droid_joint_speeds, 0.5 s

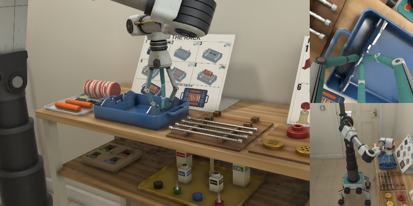R joints 58 51 -83 120 64 -86 -25, 460 -194 847, -2 -3 -100, -7 100 -2, 10, tips 0 -13 199, 9 5 198, -9 5 198. Torso joints 439. Base. Camera -532 -1059 1251, 71 65 -28, 66 -75 -6

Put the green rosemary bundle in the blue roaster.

[0.04, 0.01, 0.03, 0.04, 0.05, -0.04, 0.01, 0.85, 0.000, -0.006, 0.000, 0.010, 0.006, 0.001, -0.009, 0.004, 0.002, 0.000, 0.000, 0.000, 0.000]
